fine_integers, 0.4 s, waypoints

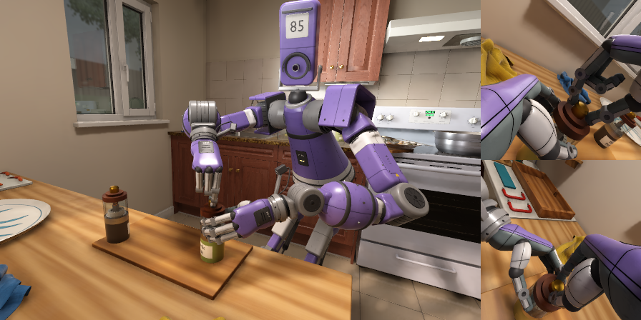R 584 134 163, 1 2 -100, 47 88 2, 9, tips 16 30 125, 15 64 126, 7 44 70, -10 42 62. L 583 138 114, 37 -86 -34, -92 -40 0, 51, tips 15 -12 124, 21 -77 125, 4 -79 125, -13 -77 121. Base. Camera 871 561 368, -64 -74 -21, -76 65 3
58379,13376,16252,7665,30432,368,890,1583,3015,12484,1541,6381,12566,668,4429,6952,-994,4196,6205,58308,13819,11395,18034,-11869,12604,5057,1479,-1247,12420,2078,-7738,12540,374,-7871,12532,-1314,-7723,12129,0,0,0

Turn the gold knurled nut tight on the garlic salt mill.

58365,13380,16306,7674,30429,368,1018,317,3059,12474,2709,6323,12555,664,4423,6955,-992,4195,6215,58288,13787,11373,18036,-11846,12596,3614,1726,-5646,11123,2016,-5292,11933,424,-6561,12222,-1232,-7037,11993,-3,-18,0
